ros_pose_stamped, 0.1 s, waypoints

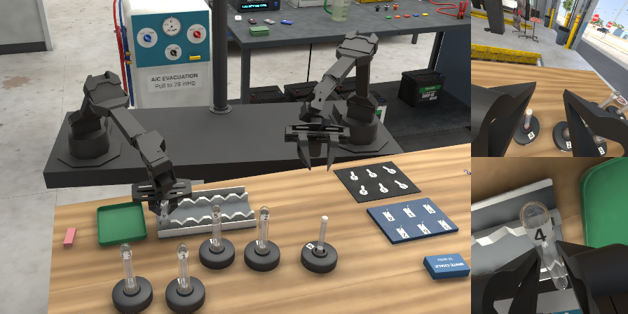R 473 -211 890, -32 -2 -95, 6 -100 0, 21. L 618 153 1110, 92 -15 -37, -16 -99 1, 38. Camera 1476 -138 1713, -83 10 -55, 11 99 1
right_pose: {position: {x: 0.4726, y: -0.2114, z: 0.8902}, orientation: {x: 0.986, y: 0.030, z: -0.162, w: 0.007}}
right_gripper: {position: 0.0210}
left_pose: {position: {x: 0.6181, y: 0.1532, z: 1.1103}, orientation: {x: 0.824, y: -0.063, z: 0.561, w: 0.048}}
left_gripper: {position: 0.0375}

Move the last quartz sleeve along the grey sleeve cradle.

right_pose: {position: {x: 0.4734, y: -0.2017, z: 0.9135}, orientation: {x: 0.989, y: -0.059, z: -0.136, w: 0.019}}
right_gripper: {position: 0.0186}
left_pose: {position: {x: 0.6181, y: 0.1531, z: 1.1097}, orientation: {x: 0.825, y: -0.064, z: 0.560, w: 0.047}}
